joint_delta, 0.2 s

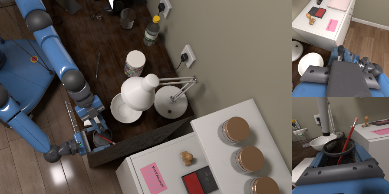R joints 18 36 34 97 -64 70, 744 -223 73, 71 70 -5, 70 -71 0, 81. L joints -36 53 59 -7 -63 0, 729 -228 238, 67 -35 -66, -55 -83 -12, 19. Torso joints 580. Camera 820 -470 1384, 1 35 -94, 91 39 16

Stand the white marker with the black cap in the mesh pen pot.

R500502495501500496494 L504557380515574558482
